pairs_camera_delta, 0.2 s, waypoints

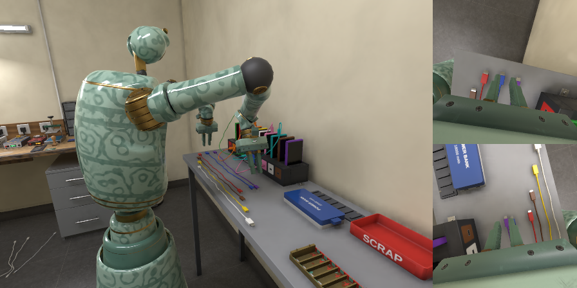R 148 97 890, 16 98 -12, -94 12 -31, 17. L -54 -4 1343, -3 90 44, 93 -14 34, 21. Base. Camera 406, -4 -96 -26

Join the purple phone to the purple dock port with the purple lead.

R: position x=+2 y=+21 z=+5 rotation rx=-0.1 ry=+0.4 rz=-0.1 | L: position x=+0 y=+0 z=+0 | base forward=+0 left=+0 turn_left=+0.0
